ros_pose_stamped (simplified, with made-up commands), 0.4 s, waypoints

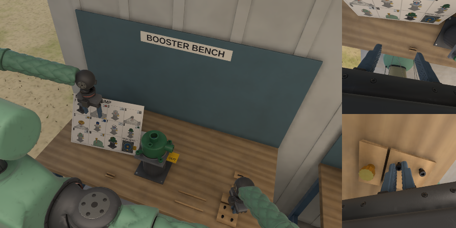R 532 -640 773, 0 0 -100, -87 -49 0, 12. L 618 145 1062, 0 0 -100, 0 -100 0, 68. Base. Camera -151 -510 1997, 68 22 -70, 34 -94 4
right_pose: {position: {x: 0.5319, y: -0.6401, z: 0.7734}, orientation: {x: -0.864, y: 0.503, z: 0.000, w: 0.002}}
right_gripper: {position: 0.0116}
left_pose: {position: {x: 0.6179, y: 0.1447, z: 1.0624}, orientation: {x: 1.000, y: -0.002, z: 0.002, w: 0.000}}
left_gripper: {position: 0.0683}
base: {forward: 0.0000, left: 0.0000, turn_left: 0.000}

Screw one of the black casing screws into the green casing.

right_pose: {position: {x: 0.5330, y: -0.6346, z: 0.8044}, orientation: {x: -0.871, y: 0.492, z: 0.001, w: 0.002}}
right_gripper: {position: 0.0000}
left_pose: {position: {x: 0.6174, y: 0.1448, z: 1.0622}, orientation: {x: 1.000, y: -0.003, z: 0.002, w: 0.001}}
